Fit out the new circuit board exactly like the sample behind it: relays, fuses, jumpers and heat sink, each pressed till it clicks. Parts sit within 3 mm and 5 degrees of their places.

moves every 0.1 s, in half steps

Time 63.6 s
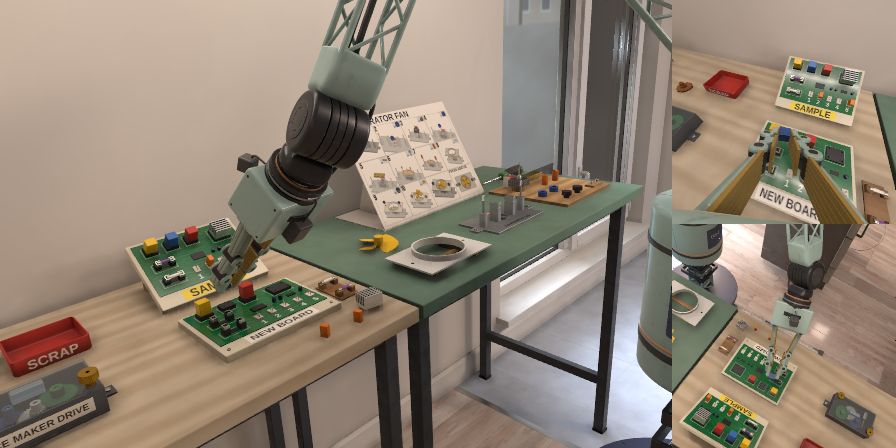C518 R448589460444572541563504578020e557429443

R487516525517532507500
R490530522514524504500
R490540516509514503500
R492536507
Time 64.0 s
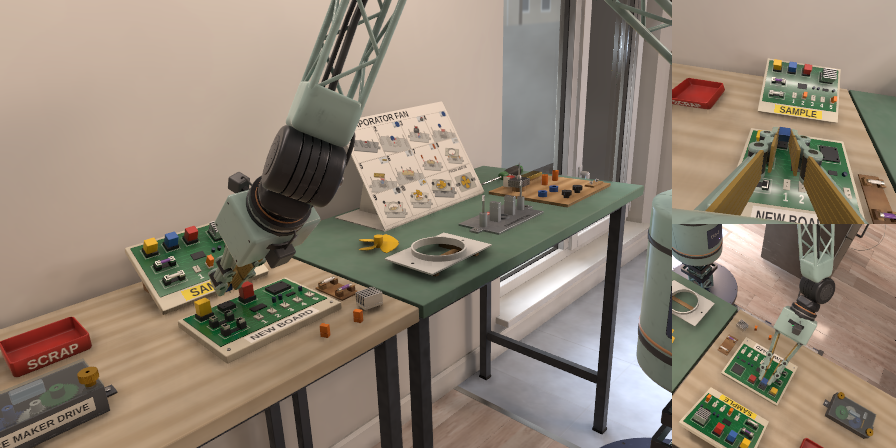C518 R447594466451567557576499566020e549439437

R496526501
R497512499
hold
R500502500
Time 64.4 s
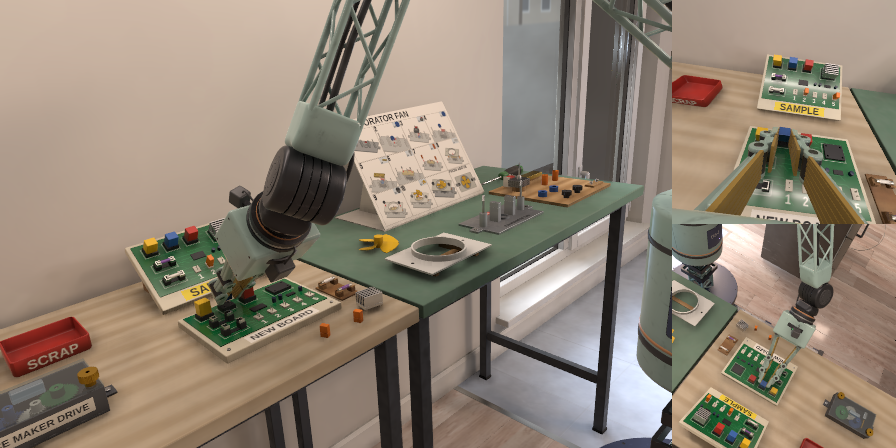C518 R446598466451566557575500566020e547442436

hold
hold
hold
R499504498
R499506498
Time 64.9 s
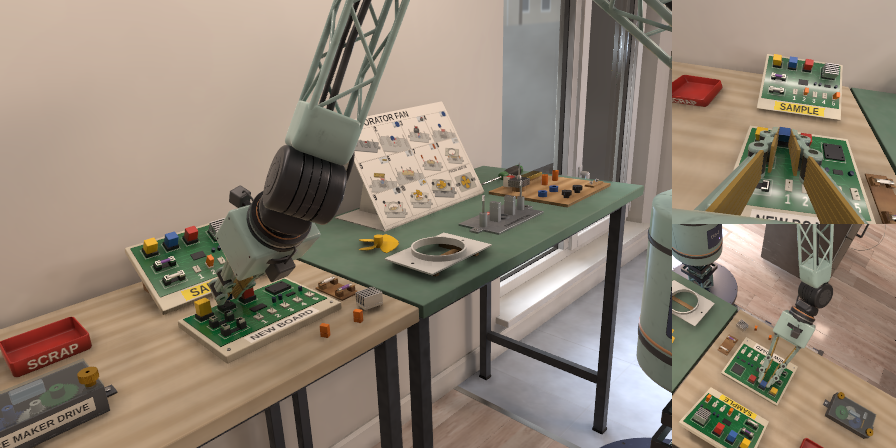C518 R446598466451566557575500566020e547442437

R500510500
R498512501
R498518501
R498526501
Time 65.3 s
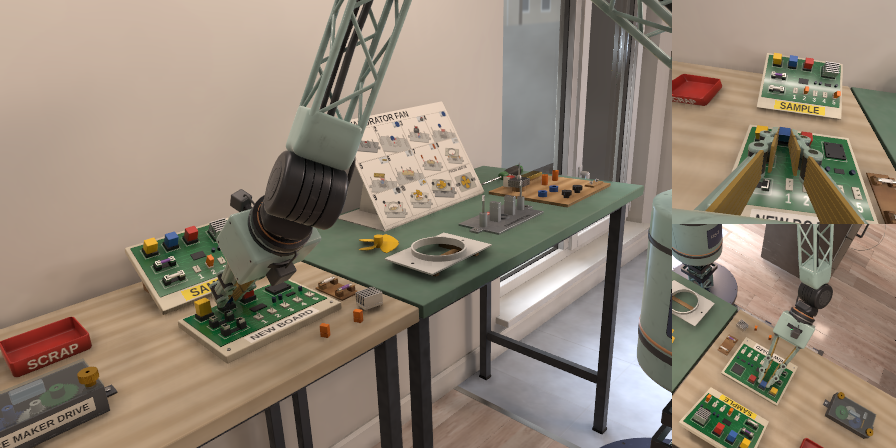C518 R446599466450565558576500566020e546444436

R498536501
R498542501
R498542501
hold
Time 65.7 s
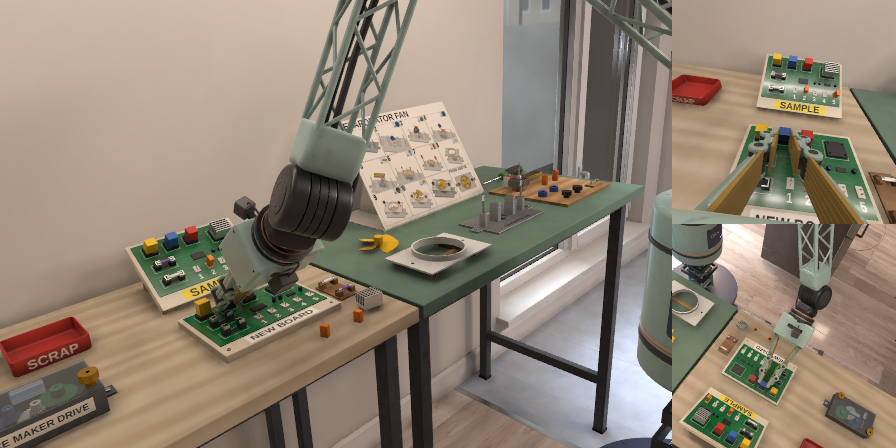C518 R447601465449562559576500565020e545446434

hold
R499522503
R498512501
R498504501
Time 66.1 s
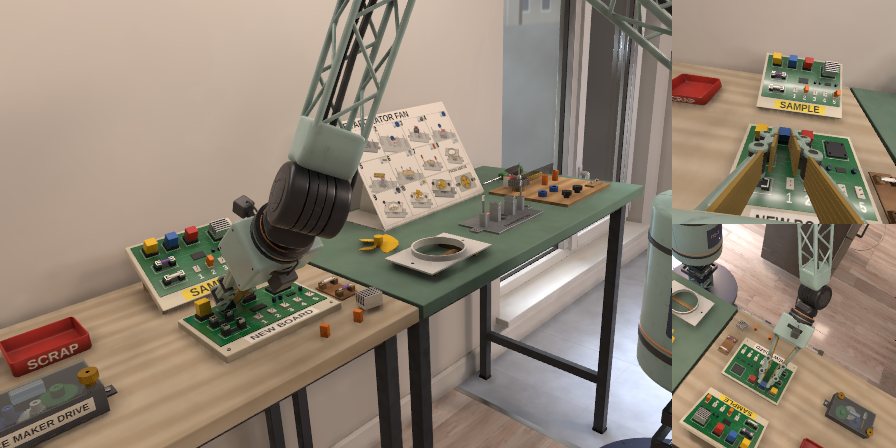C518 R446601466450564558576500565020e546445435

R500498500
R500496500
hold
hold
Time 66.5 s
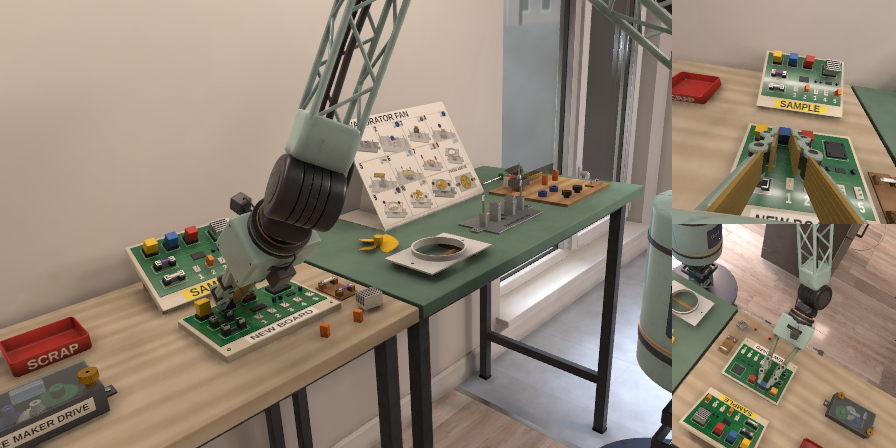C518 R446601466451566557576500565020e546444436

R499500498498500501510
hold
R499502498
hold
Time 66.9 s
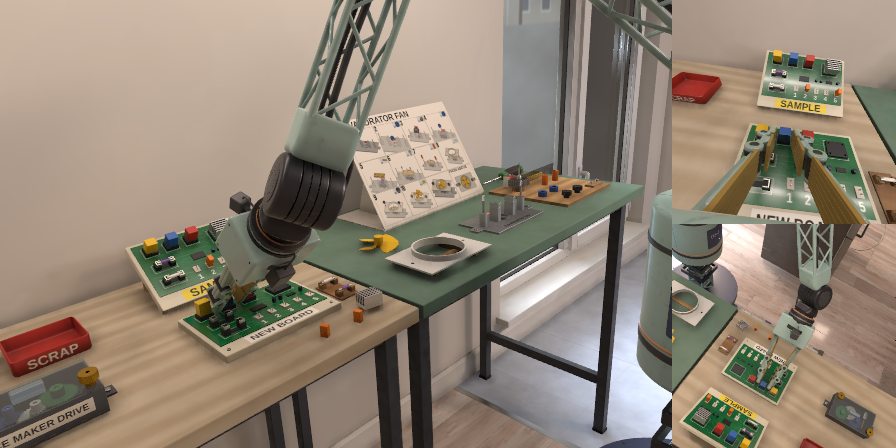C518 R446601465451566557576500565031e546444436

hold
hold
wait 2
R500484500
R503468501501498497500
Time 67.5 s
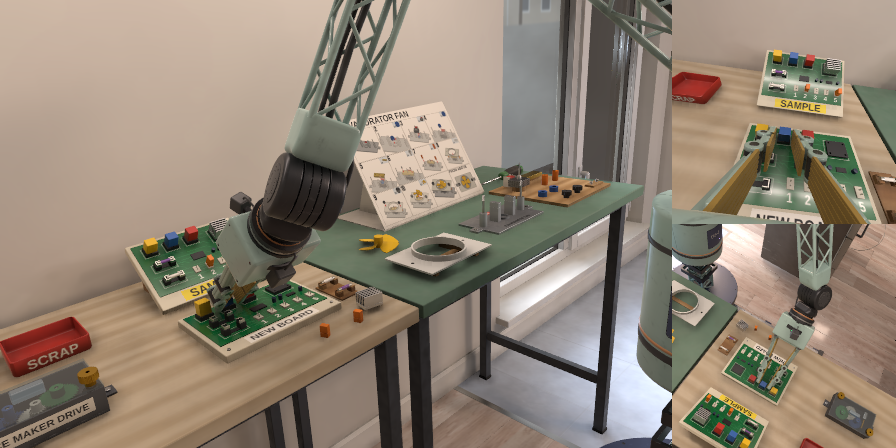C518 R446601466451566557576500565031e547443436

R508452504499488492500
R516450510497478486491
R525452517496472482500
R532466521495468478500
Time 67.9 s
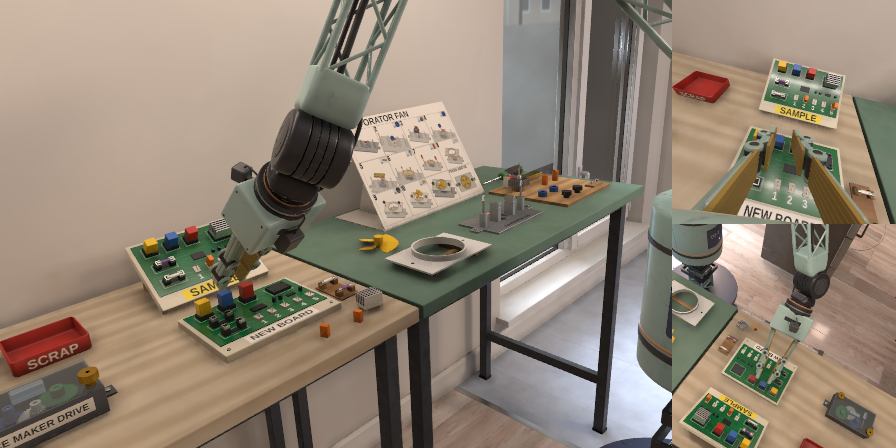C518 R448591467449569551568496573031e554432443

R533480525496466476500
R535486524494466477500
R537492522495466478500
R537494523496466480500
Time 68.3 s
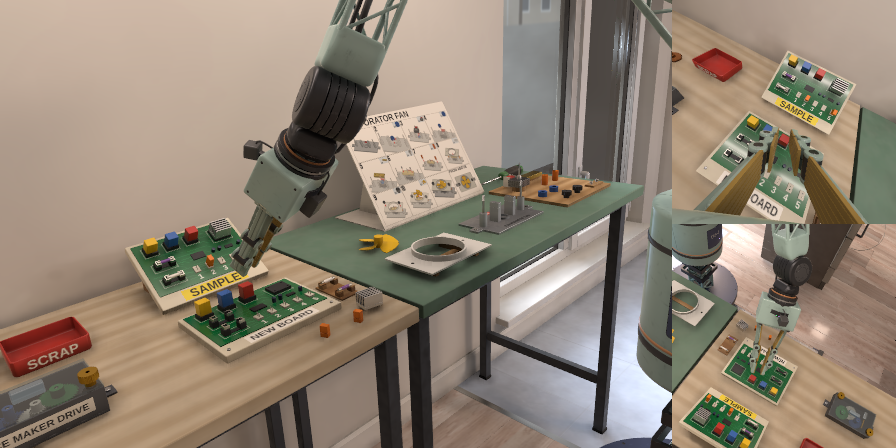C518 R455586471449578537547489588022e562421454

R535498524496464480500
R535500524494464483500
R533500523495464485500
R537502522495464485500
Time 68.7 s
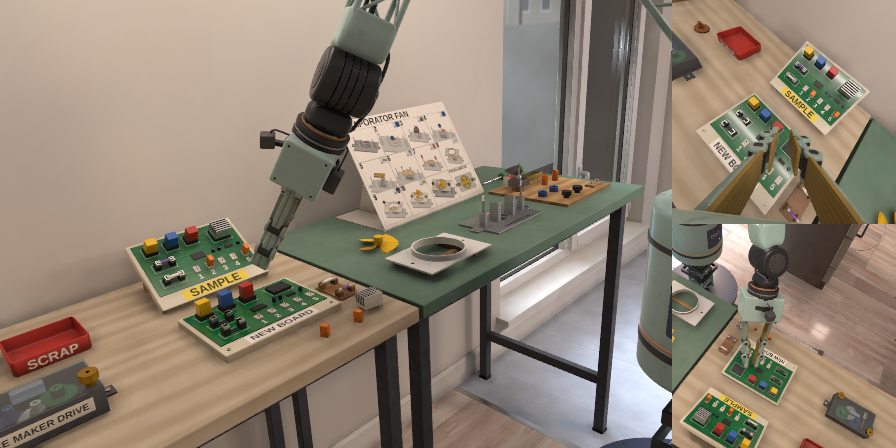C518 R464586477452585521518486597022e568415466

R535502522494462487500
R537504523492462490500
R538504525493462492500
R538504525492462494500
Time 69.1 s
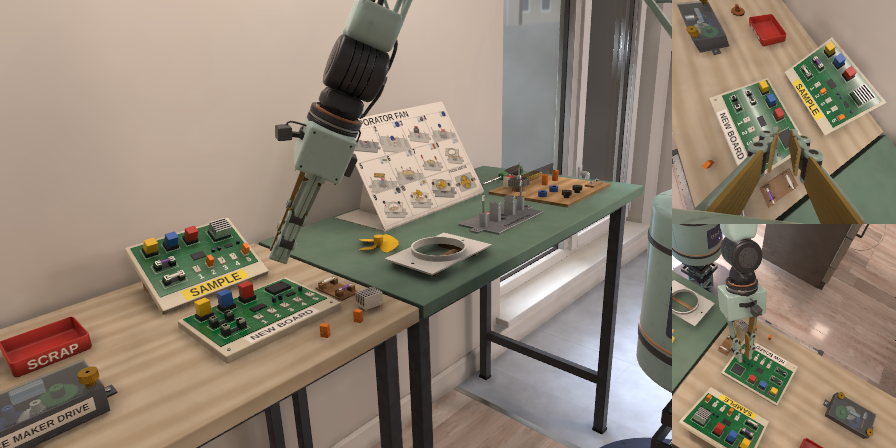C518 R471585481454589505489489599022e572411477

R542504524492462496500
R542506524491462499500
R542506526490462501500
R546506529491462503500
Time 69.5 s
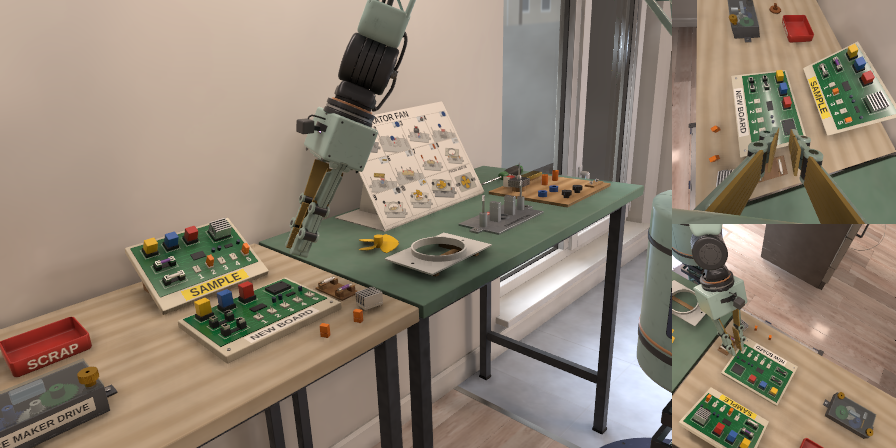C518 R479586486456589488463494593022e575409489

R547510529491462503500
R547518529489462504500
R533530523489468504500
R518538511491474503500
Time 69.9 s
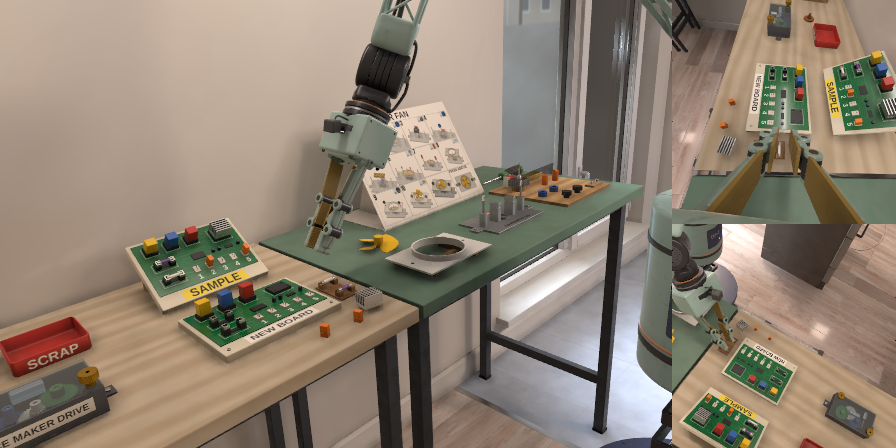C518 R487588492458586471440498580022e575411502

R507536502494484500500
R503530501
R500516500
R499508498500500500500
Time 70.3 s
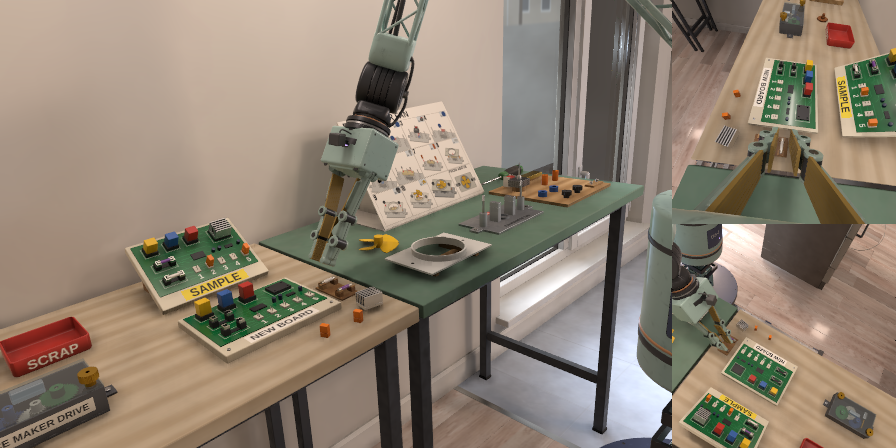C518 R488594492460585465435500576022e570416507

R500502500
hold
hold
hold
R500510500
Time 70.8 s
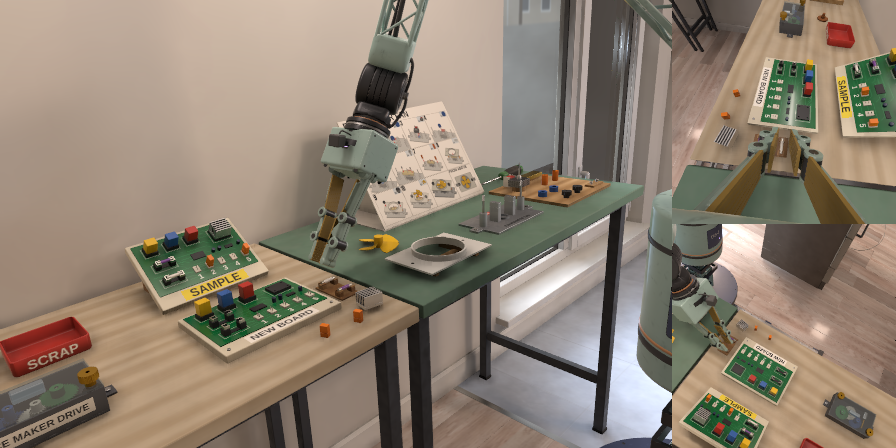C518 R488595492460585465435500576022e570416507

R502520499500498500500
R502534499
R500538500500498500500
R500532500
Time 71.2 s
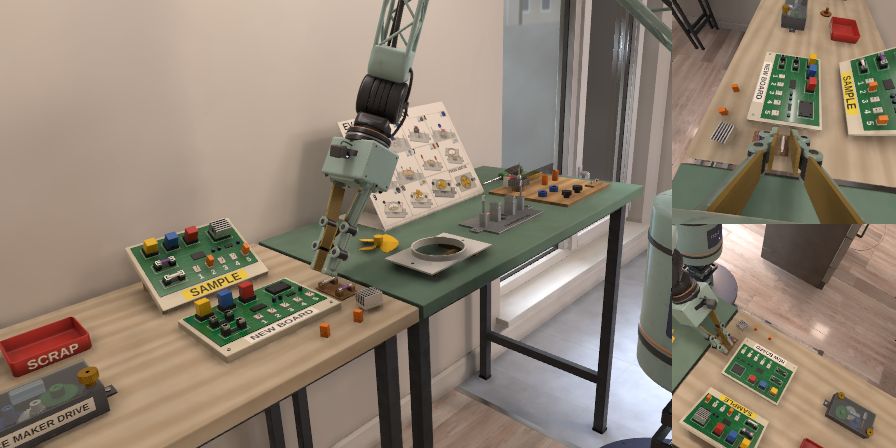C518 R488601492461585465434500575022e566420509

R500520500
R500508500
R500506500
hold
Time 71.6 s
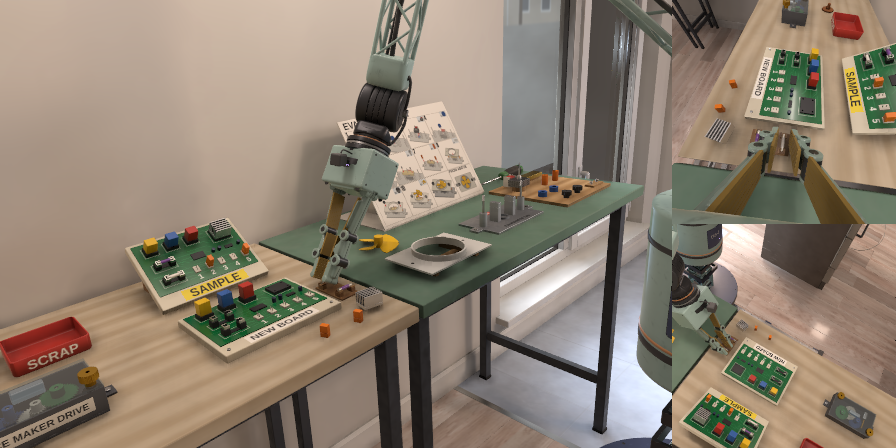C518 R488604492461585465434500575022e564422509

hold
hold
R500500500500500500478
hold
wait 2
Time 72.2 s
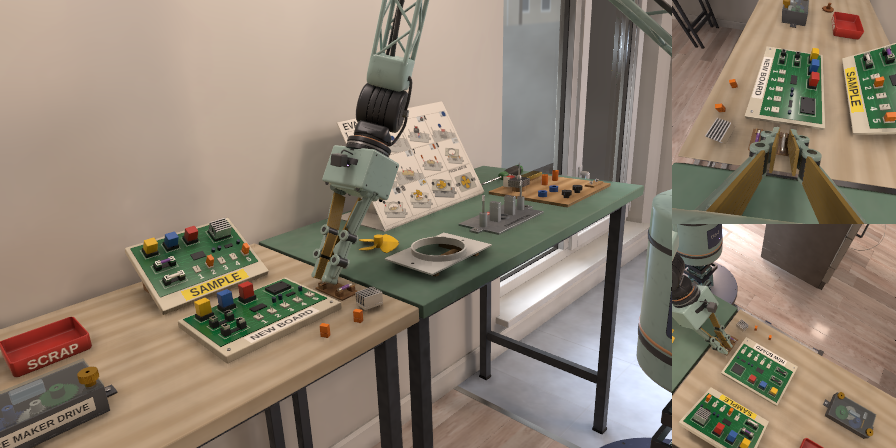C518 R488604492461585465434500575011e564422509

hold
hold
hold
hold
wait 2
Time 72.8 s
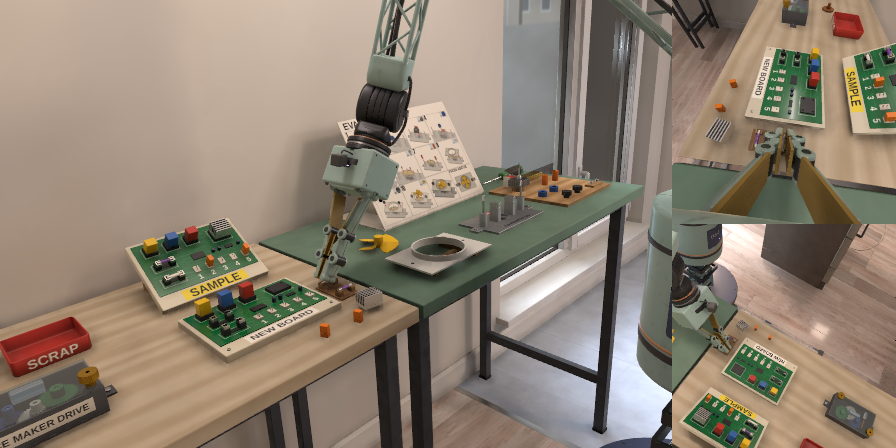C518 R488604492461585465434500575005e564422509

R500484500
R497466497
R486444484
R470436466
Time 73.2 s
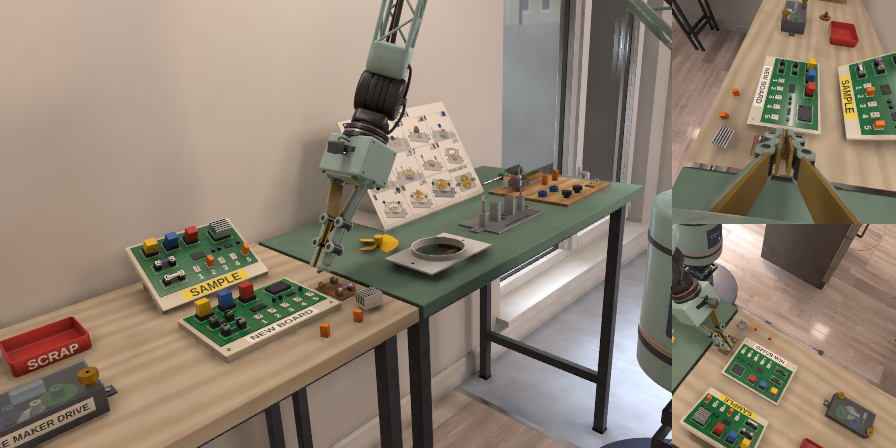C518 R486596490460585465434500575005e568418507

R449450441
R432474423
R421496415
R423498414499502503500
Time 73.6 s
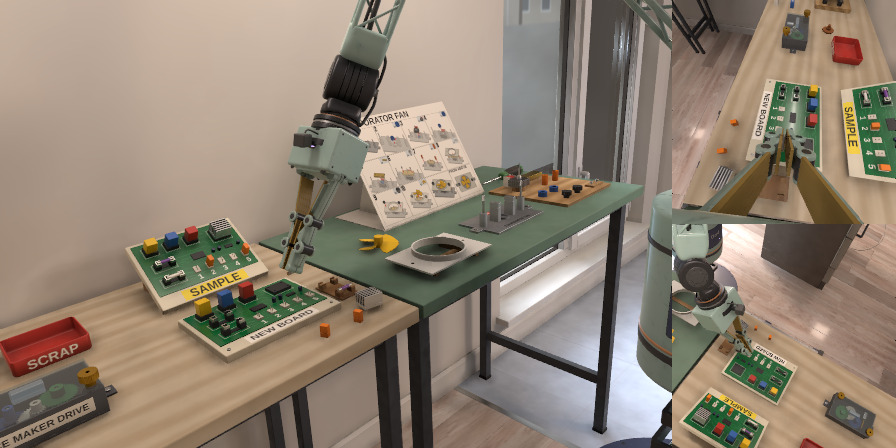C518 R473591474462586465433501575005e566417495

R423498414
R421498415
R421500415
R427502419
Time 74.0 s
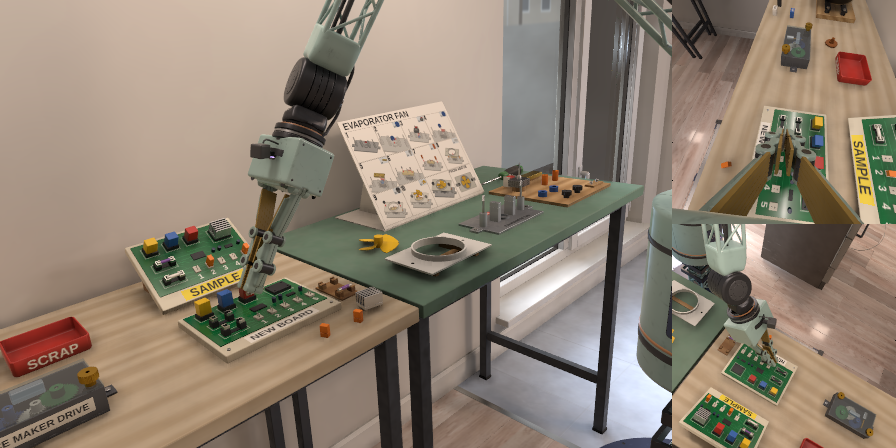C518 R457591456462586466434501575005e559422483

R443516437
R460530456
R479534480
R494526494
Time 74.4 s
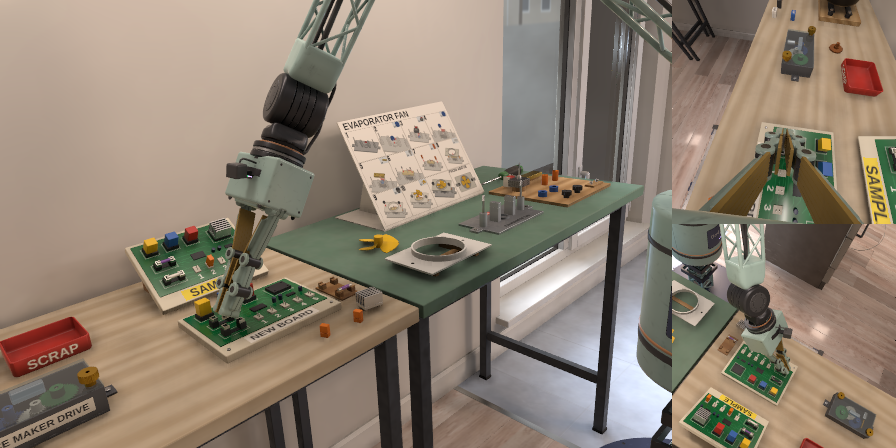C518 R450597448461585466434500575005e553428477

R501514502499502503500
hold
hold
hold
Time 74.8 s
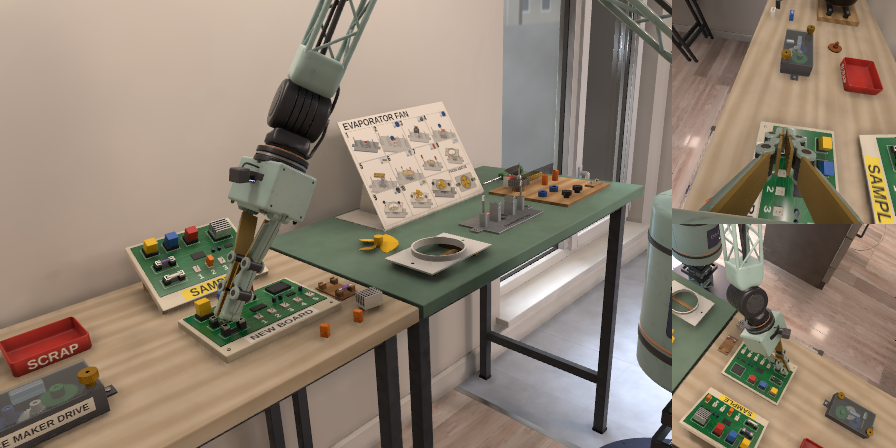C518 R450598448460585466435500576005e552429477

hold
R500504500
R500508500
R500510500
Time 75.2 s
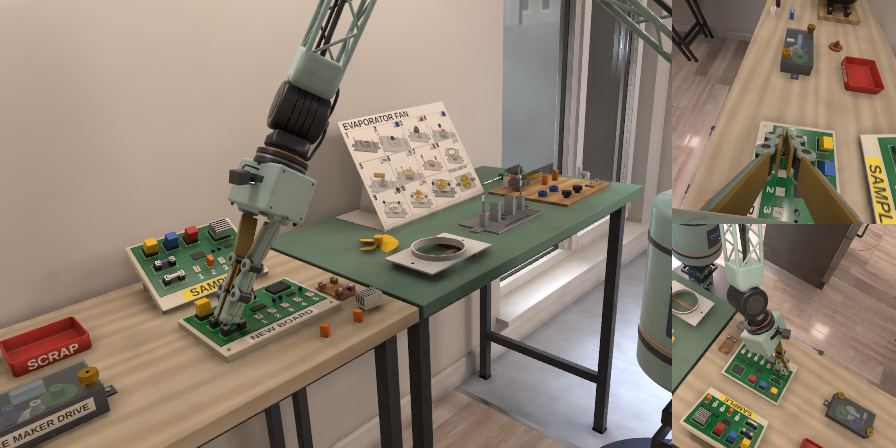C518 R450599448460585466435500576005e552430477

R500510500
R500512500
R500518500
R500522500
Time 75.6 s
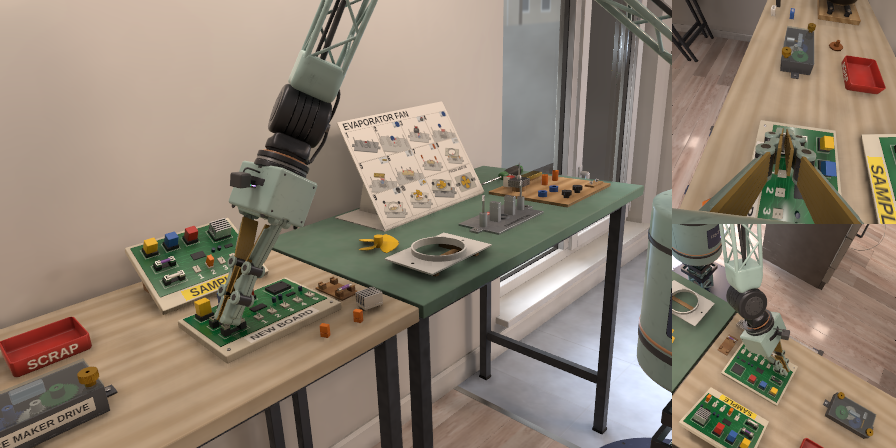C518 R450600448460585465434500576005e551431477

R500526500
hold
hold
R500514500
R500508500
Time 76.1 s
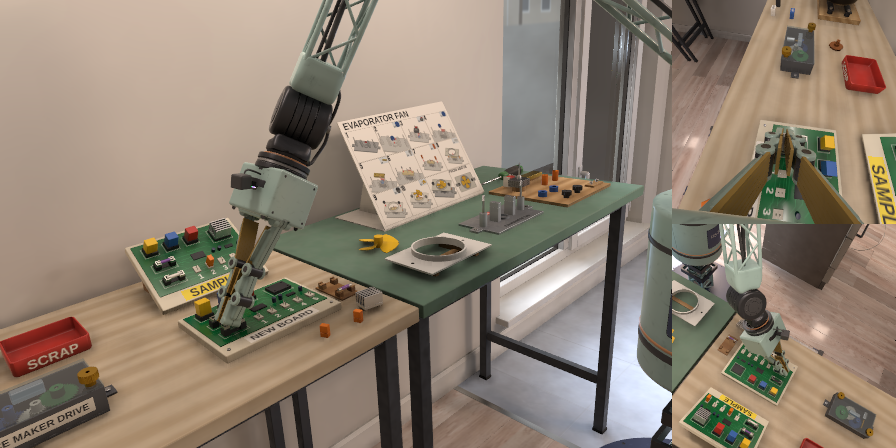C518 R450600448460585465434500575005e550431477

R500502500
R500498500
R500496500
hold
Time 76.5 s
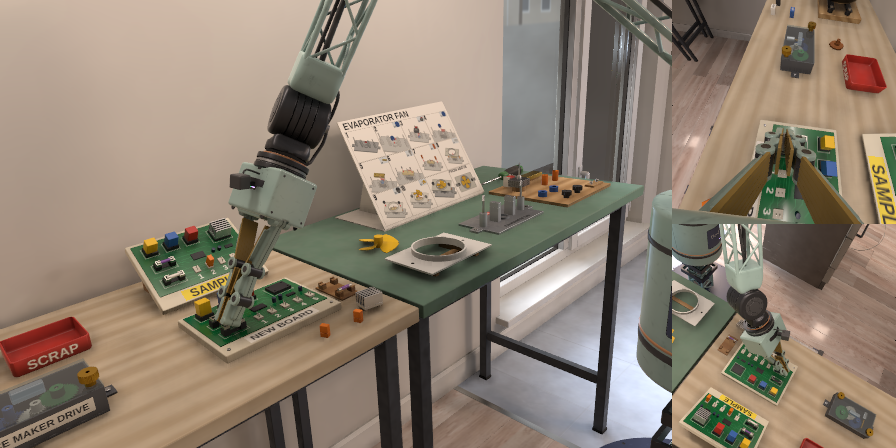C518 R450600448460585465434500576005e551431477

hold
R500498500500500500510
R500500500500500500508
hold
hold
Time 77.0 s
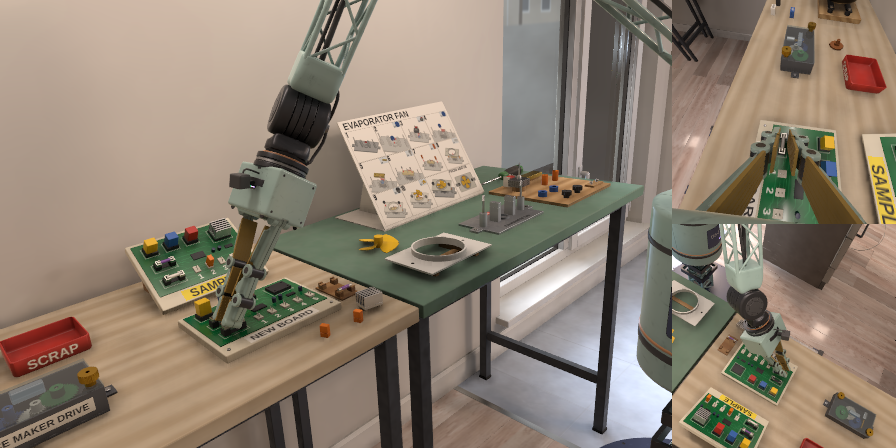C518 R450600448460585465434500576016e551431477

hold
hold
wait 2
R500486500
R503470503
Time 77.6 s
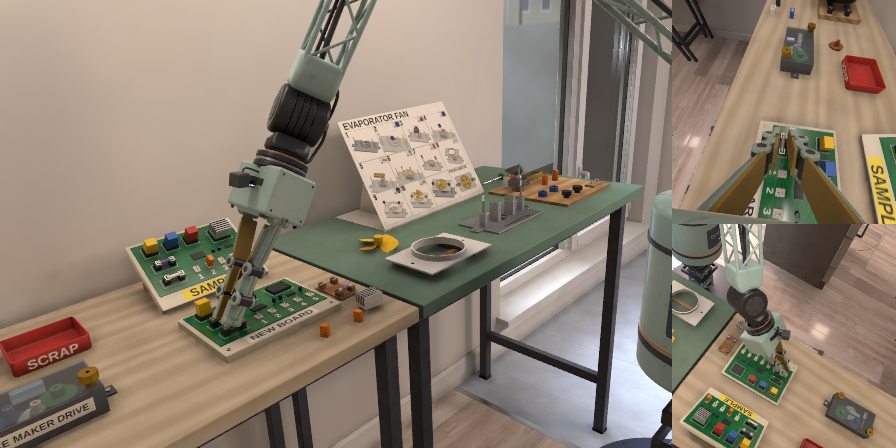C518 R450598448460585465435500576014e551430477

R521452514
R544448530500500500508
R566460547
R581482560
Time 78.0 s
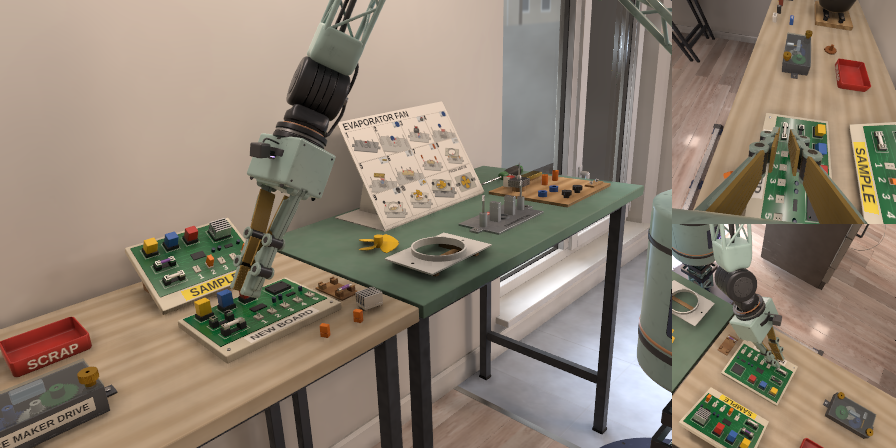C518 R460589456459585466435499576022e560421480

R589500565
R593502564
R593502564
R591504565
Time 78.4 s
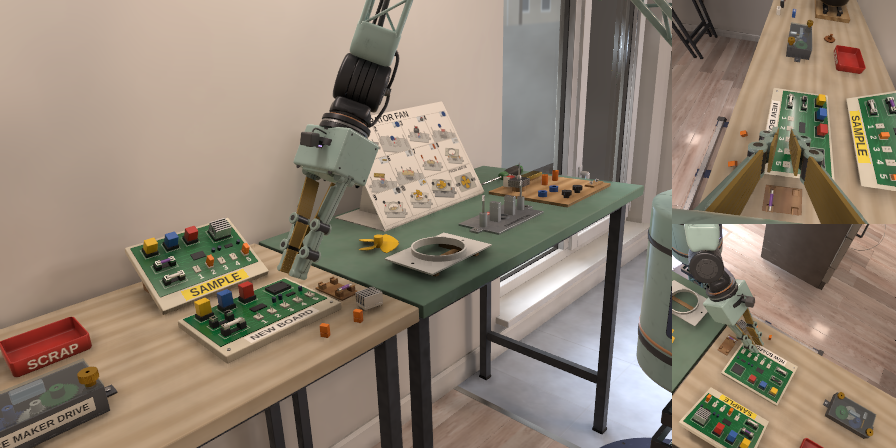C518 R479589469458584465435499576022e568414490

R588504563
R585506560
R571514548
R551524534
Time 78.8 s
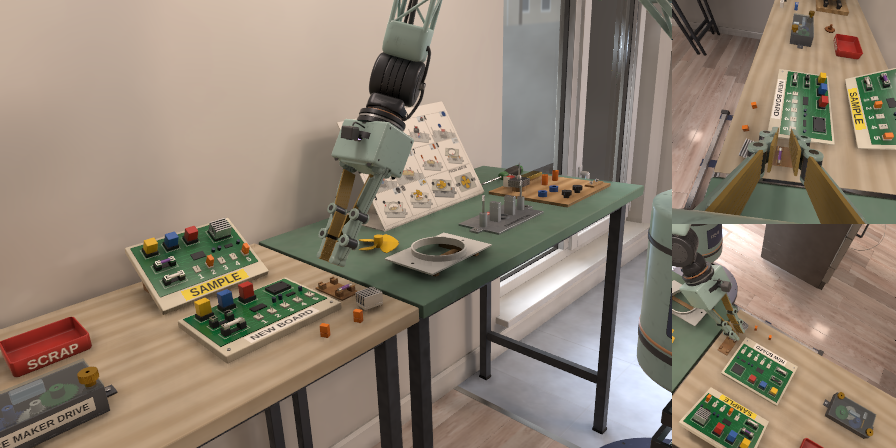C518 R494590481458584465435499576022e575411499

R527530518
R511526507
R503516501
hold
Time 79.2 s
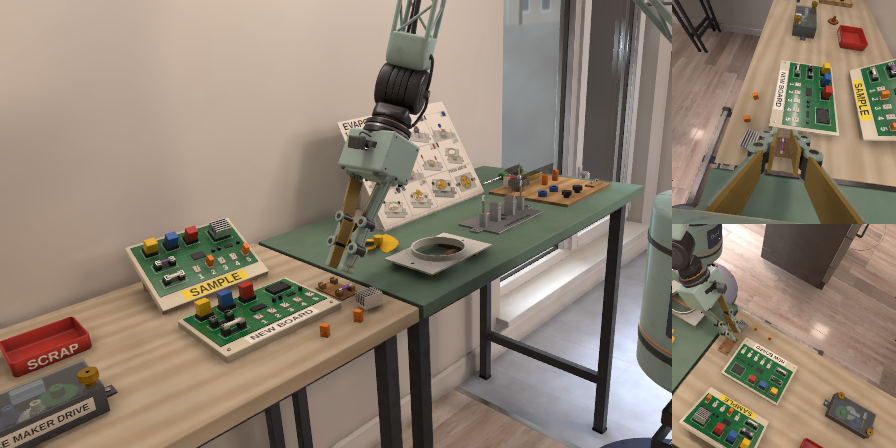C518 R497595483460585465434500576022e573413501

R500502500
hold
hold
hold
R500510500
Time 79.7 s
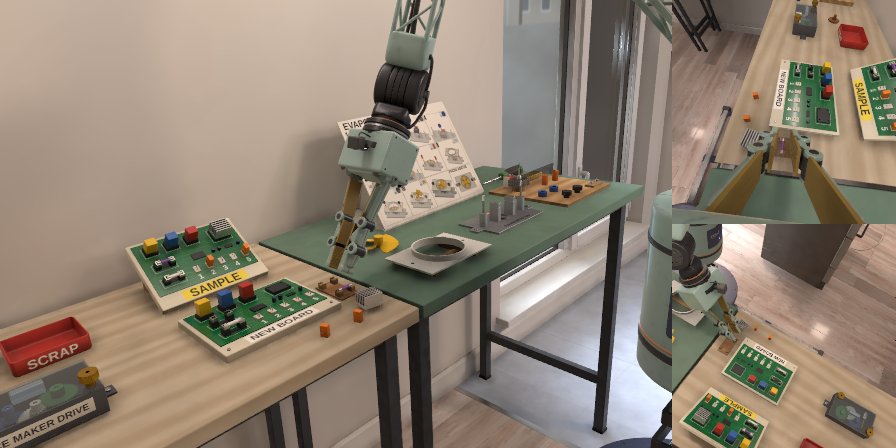C518 R497595483460585465434500576022e572413501

R500520500
R498532501
R498538501
R498532501
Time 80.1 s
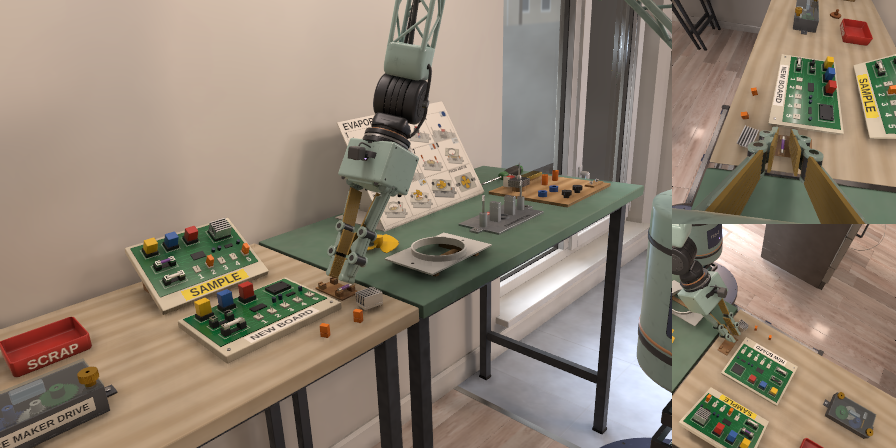C518 R497601483460585465434500575022e568417502

R500522500
R503508501
R500506500
R500502500
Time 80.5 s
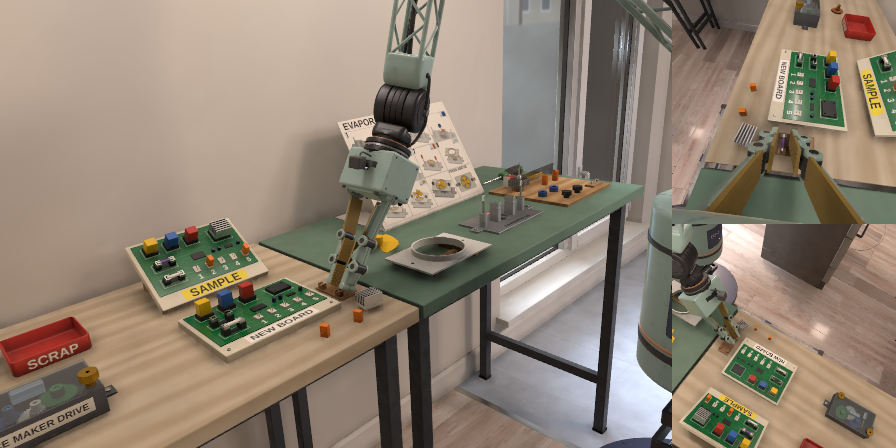C518 R497604483460585465434500576022e565419503

hold
R500500500500500500478
hold
hold
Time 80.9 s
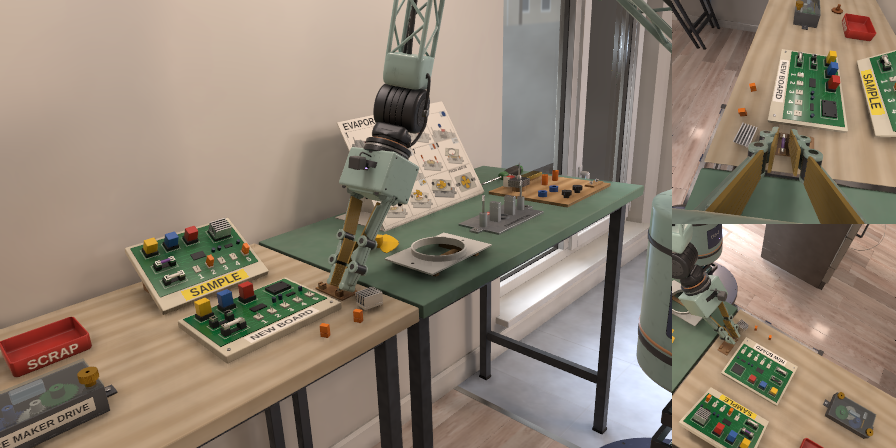C518 R497604483460585465434500576016e565419503

hold
hold
hold
hold
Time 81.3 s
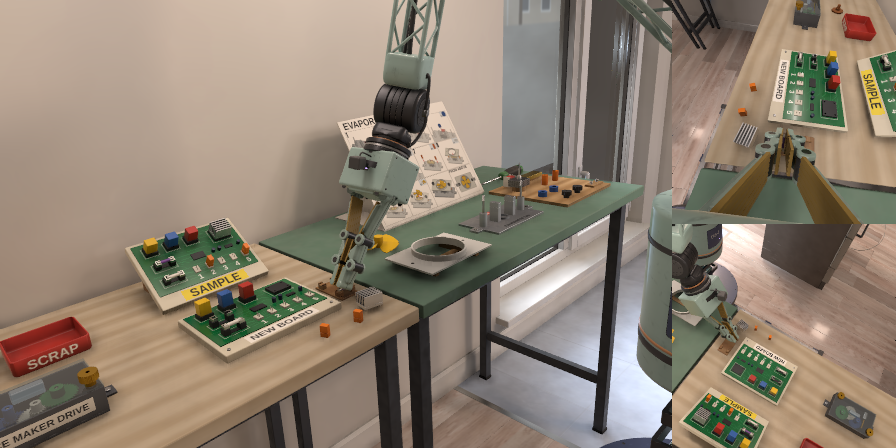C518 R497604483460585465434500576005e565419503

hold
R500484500
R497466499
R482442489
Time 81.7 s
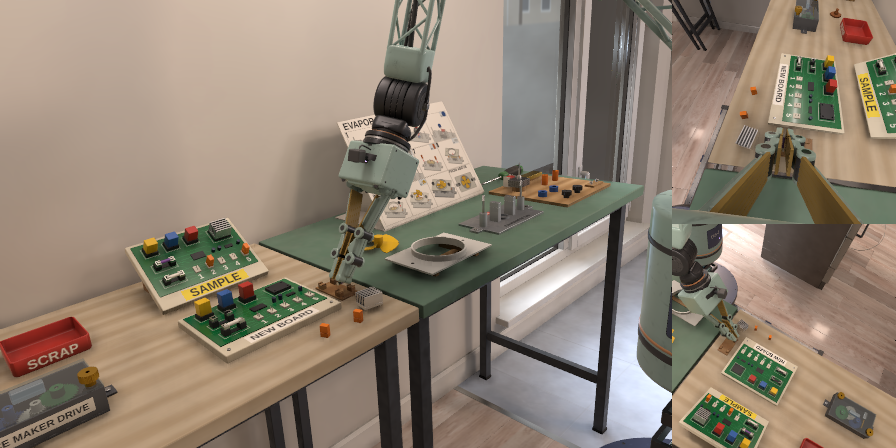C518 R496599482460585465435500576005e568417503

R457434478
R429452465
R405476456
R393496449
